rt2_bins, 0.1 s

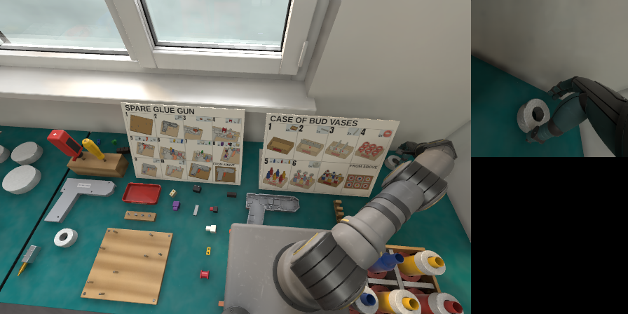R 514 -457 51, 0 0 -100, 91 -41 0, 72, tips 13 -3 105, 18 81 106, 3 81 105. Base. Head 4 57. Camera 9 163 770, 54 4 -84, 7 -100 0

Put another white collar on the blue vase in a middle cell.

0 127 129 122 128 128 128 28 128 128 128 128 128 128 128 128 128 128 128 128 128 128
